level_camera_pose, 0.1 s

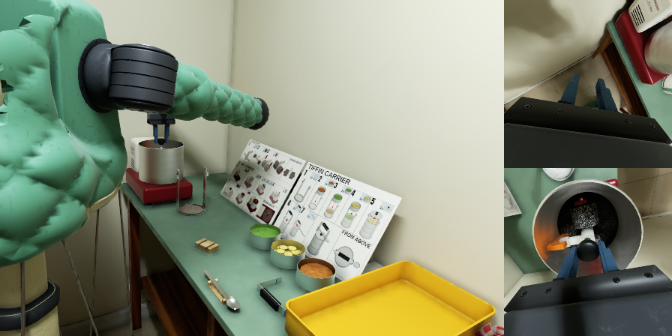R -380 339 1565, 0 100 -1, -83 0 -56, 37. L -730 308 1442, 7 91 40, 99 0 -17, 32. Base. Camera 1442, 2 27 96, 100 -7 0
R405585641500600499417500444037 L317577610507591540599500483032 B500500500

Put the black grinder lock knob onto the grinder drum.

R405589641500600499417500445001 L317577611
